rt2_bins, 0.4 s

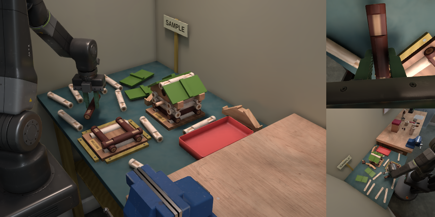R 381 162 74, 0 0 -100, 73 -68 0, 25. Base. Camera -93 -884 743, 52 67 -52, 79 -62 -1

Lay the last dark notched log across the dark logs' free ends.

0 130 100 131 129 128 69 254 128 128 128
